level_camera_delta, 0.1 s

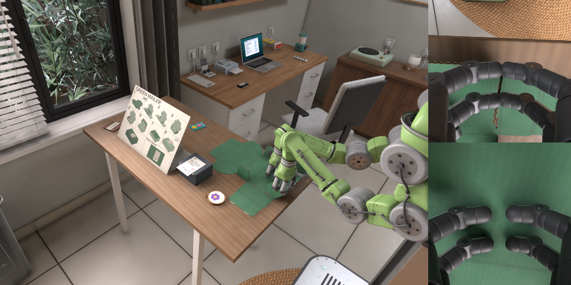R 357 956 1018, -1 100 1, -51 0 -86, 12, tips 18 -14 127, 18 14 127, -18 13 128, -18 -14 128. L 353 877 844, 6 100 -5, -67 1 -74, 0, tips 19 8 131, 18 -5 131, -18 -5 129, -18 7 131. Base. Camera 953, 4 60 80, 100 -7 0

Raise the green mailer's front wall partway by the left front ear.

R505512498499500499506t500497503i500503503m500504503r500497502 L482503518498501498500t500497499i500504498m500503499r500497497 B500500500
